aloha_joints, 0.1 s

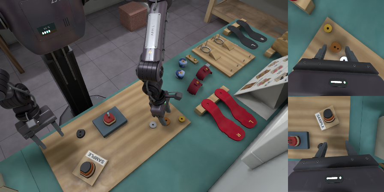R joints 65 67 -67 129 -83 -25 -38, 435 -232 144, 36 3 -93, 9 -100 0, 60. L joints 97 25 -124 82 -60 -11 -2, 603 200 56, 31 19 -93, 51 -86 0, 62. Torso joints 785. Base. Camera 852 -157 796, -44 39 -81, 64 77 2
[1.699, 0.444, -2.158, 1.425, -1.043, -0.189, -0.041, 0.56, 1.133, 1.163, -1.161, 2.253, -1.454, -0.432, -0.662, 0.54, 0.785, 0.000, 0.000, 0.000]

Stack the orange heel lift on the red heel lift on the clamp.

[1.665, 0.432, -2.167, 1.405, -1.016, -0.210, -0.044, 0.56, 1.133, 1.163, -1.161, 2.253, -1.454, -0.432, -0.662, 0.54, 0.784, 0.000, 0.000, 0.000]
